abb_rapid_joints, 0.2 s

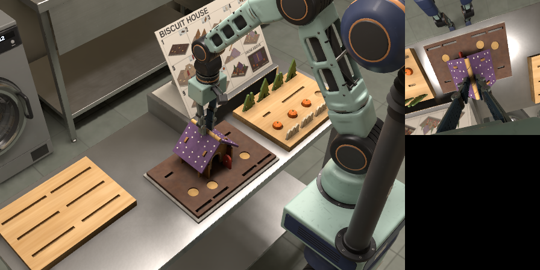R joints -11 26 -6 113 5 40 3, 474 46 166, 2 1 -100, 2 100 1, 20. Torso joints 451. Base. Camera -288 825 1196, 50 -51 -70, -71 -71 0
MoveAbsJ [-10.9,25.5,-6.2,113.4,4.5,40.3,3.3], vmax, fine, tool0;
g_MoveTo 20.0;
Set_torso [451.2];
Set_base [0.0,0.0,0.0];

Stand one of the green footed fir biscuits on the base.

MoveAbsJ [-11.0,24.4,-6.3,113.3,4.3,41.5,3.3], vmax, fine, tool0;
Set_base [0.0,0.1,0.0];
